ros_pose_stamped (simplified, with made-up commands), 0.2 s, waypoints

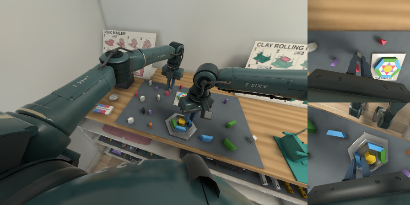R 409 -32 53, 0 -1 -100, -51 86 -1, 16. L 625 99 47, 0 1 -100, -22 -98 0, 13. Base. Camera 106 27 419, 67 23 -70, 33 -94 0
right_pose: {position: {x: 0.4088, y: -0.0319, z: 0.0532}, orientation: {x: 0.267, y: -0.964, z: 0.004, w: 0.001}}
right_gripper: {position: 0.0161}
left_pose: {position: {x: 0.6252, y: 0.0988, z: 0.0471}, orientation: {x: -0.994, y: 0.108, z: 0.001, w: 0.003}}
left_gripper: {position: 0.0129}
base: {forward: 0.0000, left: 0.0000, turn_left: 0.000}

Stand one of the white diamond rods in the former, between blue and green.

right_pose: {position: {x: 0.4087, y: -0.0341, z: 0.0649}, orientation: {x: 0.267, y: -0.964, z: 0.004, w: 0.001}}
left_pose: {position: {x: 0.6243, y: 0.0984, z: 0.0653}, orientation: {x: -0.994, y: 0.106, z: 0.001, w: 0.002}}
left_gripper: {position: 0.0107}
